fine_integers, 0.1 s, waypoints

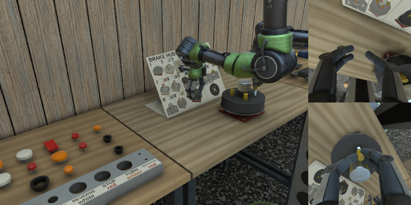R 264 -79 149, -11 4 -99, -82 56 12, 6, tips 0 -12 144, 12 11 146, -12 11 146. L 380 180 123, 0 0 -100, 25 -97 0, 26, tips 0 22 145, 12 -21 146, -12 -21 146. Base. Camera -415 961 618, 74 -52 -43, -59 -81 -5
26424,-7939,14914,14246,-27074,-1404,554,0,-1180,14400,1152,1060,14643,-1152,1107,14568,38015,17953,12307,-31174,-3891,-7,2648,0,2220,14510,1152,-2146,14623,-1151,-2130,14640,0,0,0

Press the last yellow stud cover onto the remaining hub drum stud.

26520,-7931,14671,14441,-26992,-1361,0,0,783,13462,1152,-939,13641,-1152,-597,13763,38029,17927,12314,-31117,-3883,-11,2584,0,2136,14520,1152,-2133,14620,-1151,-2209,14624,31,15,4
